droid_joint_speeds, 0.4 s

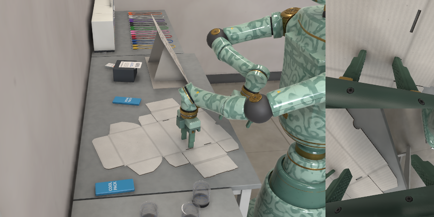R joints 82 18 -108 129 85 -112 70, 327 -55 69, 31 -4 -95, -94 13 -31, 110. L joints 74 0 -87 56 98 -95 103, 527 -11 15, 0 0 -100, -30 95 0, 49. Torso joints 329. Base. Camera 759 1128 856, -10 -85 -51, -99 11 1

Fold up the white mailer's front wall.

[-0.13, -0.02, -0.09, -0.06, -0.18, 0.03, 0.03, 0.00, -0.04, 0.47, -0.06, 0.77, -0.04, -0.05, 0.24, 0.54, -0.001, 0.000, -0.001, -0.002]
